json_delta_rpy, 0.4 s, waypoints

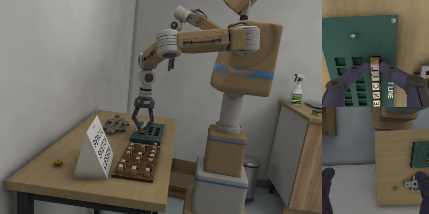R 354 -206 307, 0 0 -100, 0 100 0, 126, tips 0 -74 146, 0 74 147. L 410 182 52, 0 0 -100, 100 8 0, 9, tips 0 13 146, 0 -14 146. Base. Camera 170 1370 443, 13 -96 -23, -98 -16 11

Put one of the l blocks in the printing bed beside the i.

{"right": {"position": {"x": -0.1, "y": 0.1, "z": 0.1}}, "left": {"position": {"x": 0.2, "y": 0.6, "z": -10.5}, "rotation": {"roll": -0.1, "pitch": 0.0, "yaw": 0.0}, "grip": 0.00, "thumb": {"thumb_x": 0.0, "thumb_y": -3.0, "thumb_z": -1.2}, "index": {"index_x": 0.0, "index_y": 3.9, "index_z": -1.5}}, "base": {"forward": 0.0, "left": 0.1, "turn_left": 0.0}}
